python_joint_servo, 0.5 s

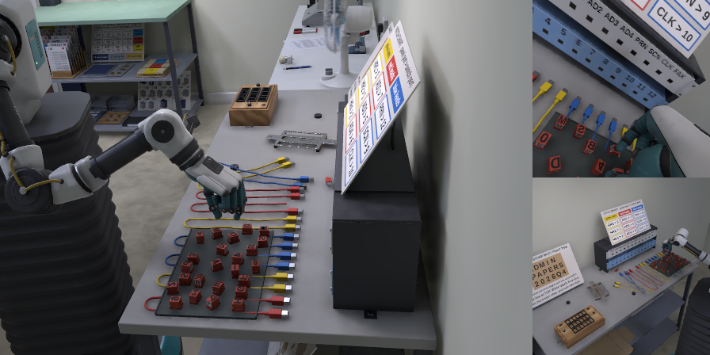R joints 15 33 104 19 -82 27, 497 -425 961, 0 0 -100, 93 -36 0, 14, tips 15 26 125, 15 67 125, 6 44 74, -10 40 66, -21 39 60. Torso joints 403. Base. Camera 507 -1399 1570, 7 87 -48, 99 -11 -7
arm.servo_j([0.254, 0.580, 1.812, 0.327, -1.435, 0.463])
arm.gripper.move(0.014)
arm.move_thumb(0.015, 0.026, 0.125)
arm.move_index(0.015, 0.067, 0.125)
arm.move_middle(0.006, 0.044, 0.074)
arm.move_ring(-0.010, 0.040, 0.066)
arm.move_little(-0.021, 0.039, 0.060)
torso.move(0.403)
base.move(0.000, 0.000, 0.000)

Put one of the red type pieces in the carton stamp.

arm.servo_j([0.231, 0.525, 1.607, 0.286, -1.221, 0.397])
arm.move_middle(0.006, 0.043, 0.075)
